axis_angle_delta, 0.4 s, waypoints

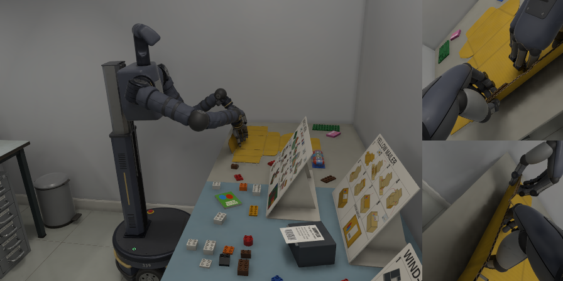R 533 38 17, 17 1 -99, 4 100 2, 56, tips 13 14 123, 18 84 125, 4 85 125, -12 86 121, -28 88 109. L 524 173 61, 1 0 -100, -97 26 -1, 7, tips 15 -40 121, 20 -62 124, 4 -62 123, -12 -63 122, -28 -65 109. Base. Camera 549 -1775 726, -9 93 -36, 100 8 -5

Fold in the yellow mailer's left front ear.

right position: -0.3 -0.5 -2.1; rotation: -0.56 0.57 0.60 1.3; gripper: 6.0; thumb: 0.2 -0.4 0.1; index: 0.3 0.1 0.0; middle: 0.0 -0.1 0.0; ring: 0.0 0.0 0.0; little: 0.0 0.0 0.0
left position: 0.0 -0.8 -0.2; rotation: -0.26 0.92 -0.30 0.7; gripper: 0.0; thumb: 0.4 -2.4 -1.1; index: 0.0 1.5 -0.5; middle: 0.1 0.7 -0.2; ring: 0.0 0.3 0.0; little: 0.0 0.3 0.0
base: 0.0 0.0 0.0
